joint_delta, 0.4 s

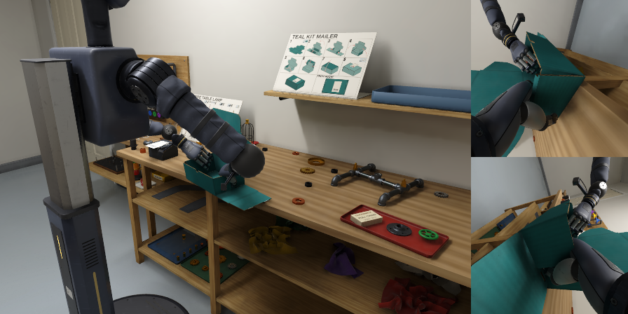R joints 31 44 -69 93 79 -17 -80, 503 -107 799, 59 14 -80, -6 99 13, 0, tips 20 47 120, 19 60 125, 5 54 123, -13 76 122, -27 77 109. L joints 35 42 -66 92 77 -26 -87, 534 108 822, 63 -12 -77, 19 98 0, 28, tips 15 -33 125, 21 -80 125, 4 -73 125, -12 -69 122, -28 -80 109. Torso joints 774. Base. Camera -461 -1004 1381, 70 64 -33, 67 -74 -1

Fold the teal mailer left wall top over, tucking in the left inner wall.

R487500499503474518496500t500519491i501481492m500491495l500500500 L484493533458671490337497t500501500i500508500m500501500r500501500l500508500 B500500500
